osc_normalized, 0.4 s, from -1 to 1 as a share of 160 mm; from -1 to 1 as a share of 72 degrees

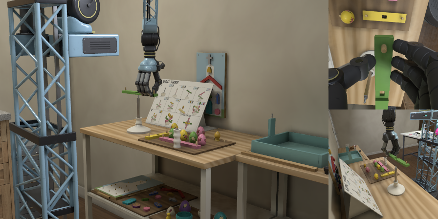R 615 326 245, 0 0 -100, -99 -13 0, 25, tips 0 -25 175, 30 23 177, 0 23 178, -30 24 178. Camera -668 -1558 527, 58 80 -16, 81 -59 -1

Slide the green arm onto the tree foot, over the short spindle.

[-0.026, 0.231, -0.022, 0.000, 0.000, 0.000, 0.87, 0.000, 0.000, 0.000, 0.000, 0.000, 0.000, 0.000, 0.000, 0.000, 0.000, 0.000, 0.000]
